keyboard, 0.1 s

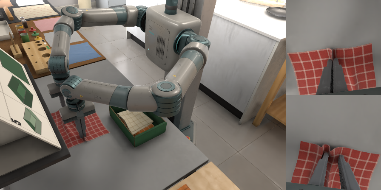R -328 755 783, 0 100 0, 84 0 54, 26. L -232 755 634, 0 100 0, -84 0 -53, 2. Base. Camera 1549, 3 64 77, 100 -4 0

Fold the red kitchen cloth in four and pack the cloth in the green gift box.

L> x2
